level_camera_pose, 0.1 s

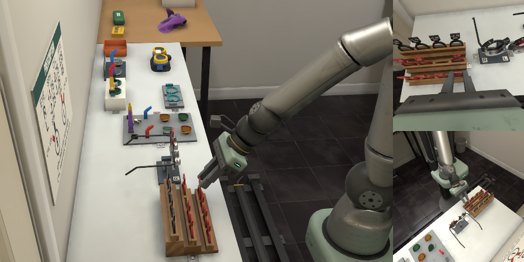R 43 689 842, -61 79 -9, -14 0 99, 21. Camera 766, 2 54 84, 100 -3 0
R511672461439579491486500599021

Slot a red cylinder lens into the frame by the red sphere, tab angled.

R510665462439579489486503599011
